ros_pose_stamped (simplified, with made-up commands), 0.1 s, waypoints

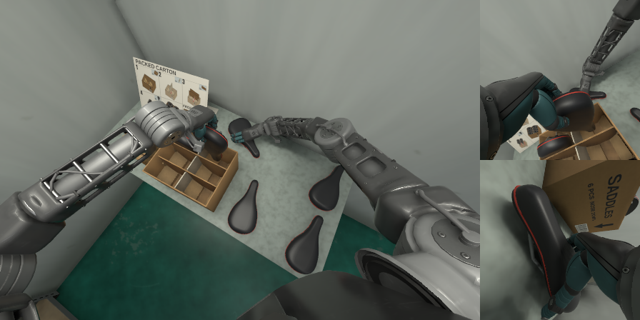R 629 -305 33, 62 -3 -78, 4 100 0, 96, tips 15 -27 115, 21 120 115, 4 121 116, -13 121 113. L 521 -90 391, 3 -2 -100, -55 83 -3, 30, tips 14 -21 124, 24 -66 126, 6 -66 126, -10 -43 56. Base. Head -30 68. Camera 209 -29 896, 32 -19 -93, -50 -86 0
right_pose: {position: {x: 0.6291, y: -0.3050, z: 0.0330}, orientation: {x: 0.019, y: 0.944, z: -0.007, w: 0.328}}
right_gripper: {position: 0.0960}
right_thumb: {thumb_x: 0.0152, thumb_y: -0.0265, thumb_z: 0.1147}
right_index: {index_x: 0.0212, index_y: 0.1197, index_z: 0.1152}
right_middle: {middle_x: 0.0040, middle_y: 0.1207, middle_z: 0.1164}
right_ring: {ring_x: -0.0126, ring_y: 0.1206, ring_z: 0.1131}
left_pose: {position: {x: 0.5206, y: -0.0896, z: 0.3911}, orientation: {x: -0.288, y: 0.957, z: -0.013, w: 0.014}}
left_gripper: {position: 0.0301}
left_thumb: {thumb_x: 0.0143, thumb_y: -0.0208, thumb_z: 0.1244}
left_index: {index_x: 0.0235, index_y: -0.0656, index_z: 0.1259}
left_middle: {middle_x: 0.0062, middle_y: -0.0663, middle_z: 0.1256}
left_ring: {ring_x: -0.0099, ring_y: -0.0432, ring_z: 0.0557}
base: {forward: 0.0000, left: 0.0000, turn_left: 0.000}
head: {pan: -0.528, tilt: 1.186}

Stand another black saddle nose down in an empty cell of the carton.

right_pose: {position: {x: 0.6293, y: -0.3056, z: 0.0347}, orientation: {x: 0.020, y: 0.945, z: -0.005, w: 0.325}}
right_thumb: {thumb_x: 0.0156, thumb_y: -0.0271, thumb_z: 0.1147}
right_index: {index_x: 0.0207, index_y: 0.1198, index_z: 0.1156}
right_middle: {middle_x: 0.0044, middle_y: 0.1206, middle_z: 0.1157}
right_ring: {ring_x: -0.0122, ring_y: 0.1201, ring_z: 0.1134}
left_pose: {position: {x: 0.5212, y: -0.0903, z: 0.3256}, orientation: {x: -0.273, y: 0.962, z: 0.001, w: -0.001}}
left_gripper: {position: 0.0151}
left_thumb: {thumb_x: 0.0159, thumb_y: -0.0422, thumb_z: 0.1193}
left_index: {index_x: 0.0217, index_y: -0.0523, index_z: 0.1218}
left_middle: {middle_x: 0.0059, middle_y: -0.0577, middle_z: 0.1226}
left_ring: {ring_x: -0.0098, ring_y: -0.0432, ring_z: 0.0557}
base: {forward: 0.0001, left: 0.0002, turn_left: 0.000}
head: {pan: -0.531, tilt: 1.186}
